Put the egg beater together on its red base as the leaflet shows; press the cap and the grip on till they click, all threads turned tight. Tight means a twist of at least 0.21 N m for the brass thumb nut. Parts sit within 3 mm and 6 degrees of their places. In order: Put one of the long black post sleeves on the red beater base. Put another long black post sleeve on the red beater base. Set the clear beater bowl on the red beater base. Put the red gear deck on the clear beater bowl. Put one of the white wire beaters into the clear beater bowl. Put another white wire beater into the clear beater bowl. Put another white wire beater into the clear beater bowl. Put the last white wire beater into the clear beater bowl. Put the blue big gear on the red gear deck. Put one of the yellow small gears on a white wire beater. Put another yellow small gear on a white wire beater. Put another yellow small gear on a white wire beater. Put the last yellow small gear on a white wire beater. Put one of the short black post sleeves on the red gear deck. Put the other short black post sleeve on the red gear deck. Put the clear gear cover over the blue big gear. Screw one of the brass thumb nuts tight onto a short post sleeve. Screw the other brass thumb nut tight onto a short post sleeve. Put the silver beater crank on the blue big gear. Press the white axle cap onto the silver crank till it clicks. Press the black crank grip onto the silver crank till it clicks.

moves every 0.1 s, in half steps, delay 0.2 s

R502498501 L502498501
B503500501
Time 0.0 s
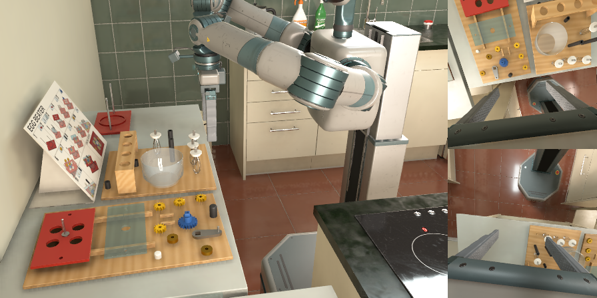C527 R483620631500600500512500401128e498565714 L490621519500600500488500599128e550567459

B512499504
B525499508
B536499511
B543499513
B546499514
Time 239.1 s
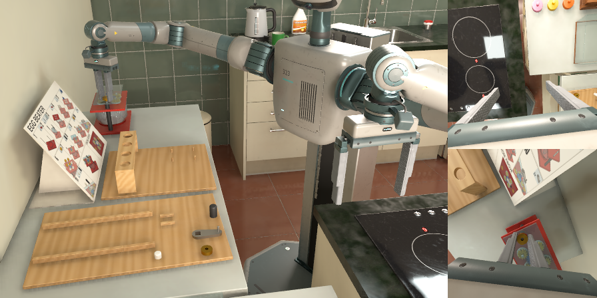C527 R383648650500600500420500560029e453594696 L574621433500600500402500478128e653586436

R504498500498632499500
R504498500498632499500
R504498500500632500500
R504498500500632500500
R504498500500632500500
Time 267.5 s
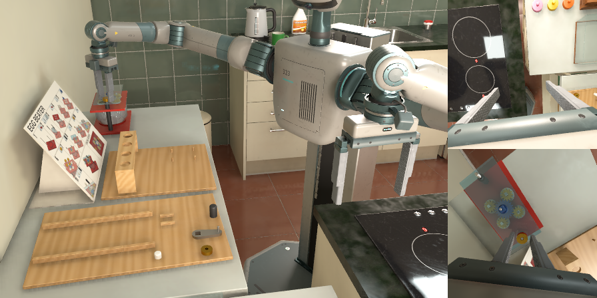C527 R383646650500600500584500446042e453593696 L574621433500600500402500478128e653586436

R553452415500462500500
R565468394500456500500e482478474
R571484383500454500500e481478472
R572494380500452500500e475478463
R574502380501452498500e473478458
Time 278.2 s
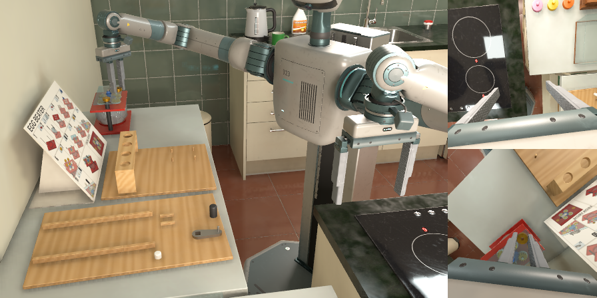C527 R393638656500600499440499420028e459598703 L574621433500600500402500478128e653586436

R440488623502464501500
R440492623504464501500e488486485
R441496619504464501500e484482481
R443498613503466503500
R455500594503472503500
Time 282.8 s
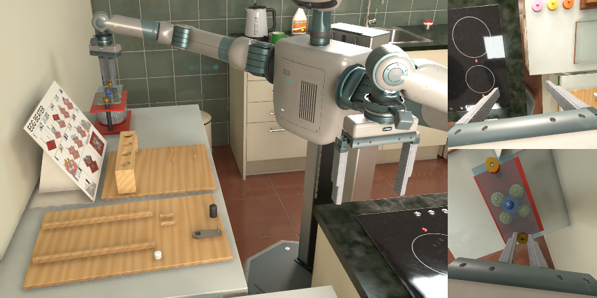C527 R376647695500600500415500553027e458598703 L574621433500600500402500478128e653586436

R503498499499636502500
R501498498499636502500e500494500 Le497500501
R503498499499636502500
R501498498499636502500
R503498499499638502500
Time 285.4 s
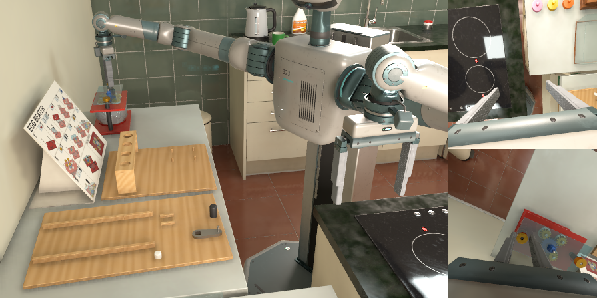C527 R375648695499600500542500409037e459599703 L574621433500600500402500478128e653586436

R502498501500436500500
R502498501500398500500
R504498500500378500500
R503496499500370500500
R503496499502368501500
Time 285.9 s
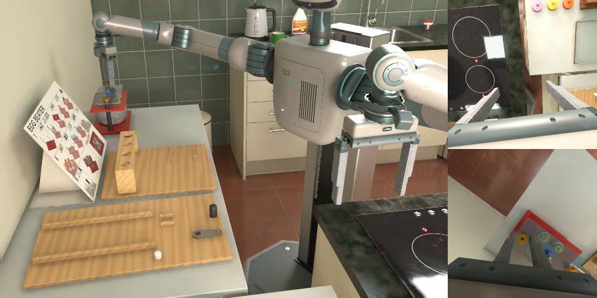C527 R375648695499600499574500433037e459599703 L574621433500600500402500478128e653586436

R502498501502368501500
R502498501502368501500
R504498501500368500500
R504498501500368500500
R504498501500368500500
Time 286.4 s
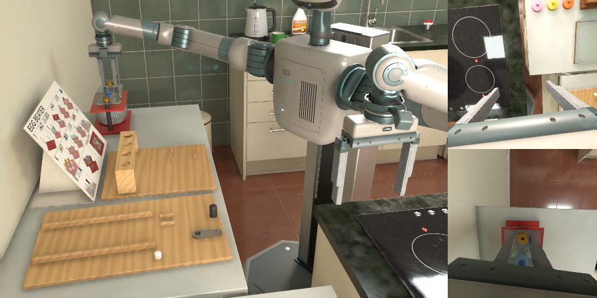C527 R375648695500600500595500533037e458599703 L574621433500600500402500478128e653586436

R502496501500368500500
R502496501500366500500
R503498499502366501500
R503498499502368501500
R502496501500368500500
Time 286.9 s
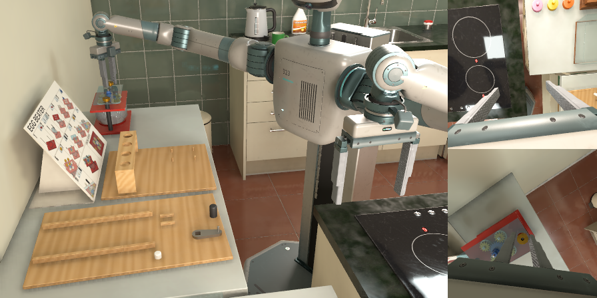C527 R375648695500600500534500594037e458599702 L574621433500600500402500478128e653586436

R502496501500368500500
R502498501500368500500
R503498499500368500500
R504498501500368500500e500494500
R504496500500368500500
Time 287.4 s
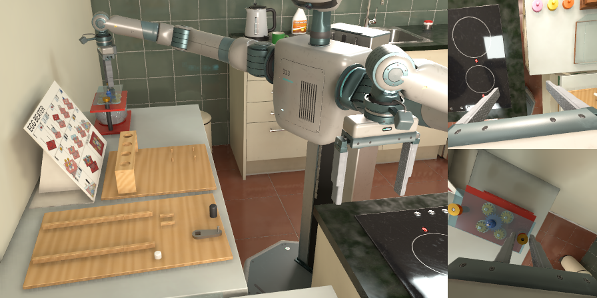C527 R375648695500600500441500581037e458600702 L574621433500600500402500478128e653586436

R504498501500368500500
R502498501500368500500
R502498501500368500500
R501498498500368500500
R503498499502368501500
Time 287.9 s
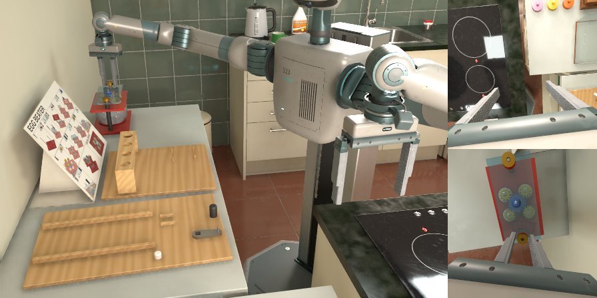C527 R376648695500600500400500496037e459599703 L574621433500600500402500478128e653586436

R503496499502368501500
R502496501500368500500
R502498501500390500500
R503498499500432500500
hold
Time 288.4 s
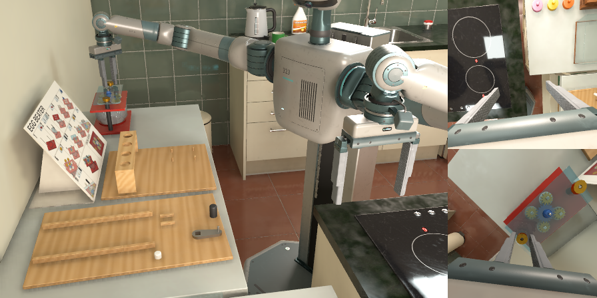C527 R375648695500600500454499411037e458599703 L574621433500600500402500478128e653586436

hold
hold
hold
R502498501500500500484
hold
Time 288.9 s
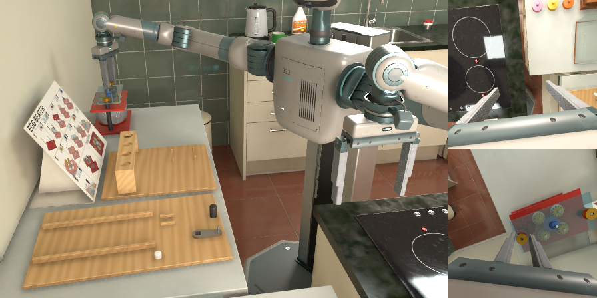C527 R375648695499600500466500406037e459599703 L574621433500600500402500478128e653586436

hold
hold
R503498499500524500500
R503498499500564500492
R503498499500602500500
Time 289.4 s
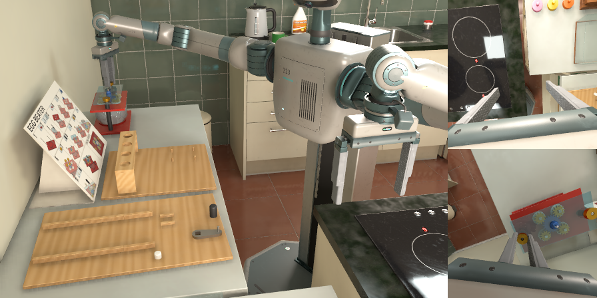C527 R376648695500600500459500409027e458599703 L574621433500600500402500478128e653586436

R503498499499624502500
R503498499499630502500
R503498499499632502500
R503498499499632502500
R503498499499632502500
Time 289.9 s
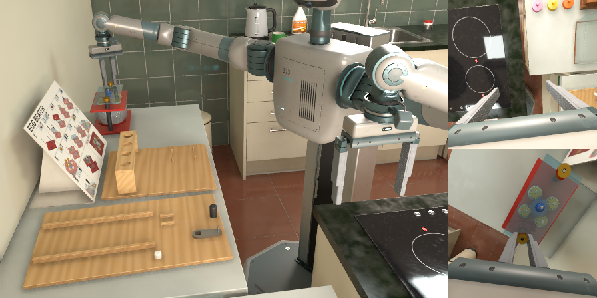C527 R376648695500600500403500476027e458599703 L574621433500600500402500478128e653586436

R503498499499632502500
R503498499499632502500
R503498499499632502500e500494500 Le497500501
R503498497499632502500
R503498499499634502500
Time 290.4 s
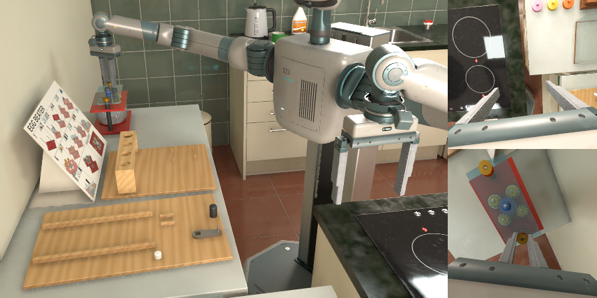C527 R376648695500600500419500559027e458599702 L574621433500600500402500478128e653586436

R503498499499636502500
R503498499499634502500
R503498497499634502500
R503498497499632502500
R503498497499632502500
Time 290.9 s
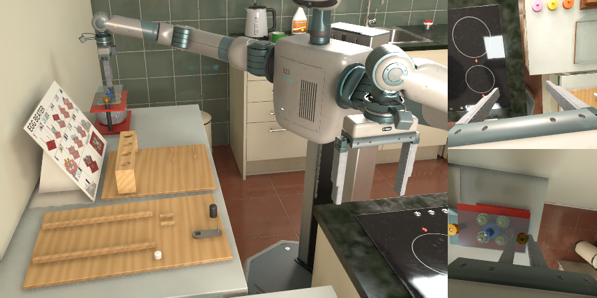C527 R376648695500600500505500600027e458599702 L574621433500600500402500478128e653586436

R503496497500632500500
R503496497500632500500
R503498497500632500500
R503498497499632502500
R503498497499632502500
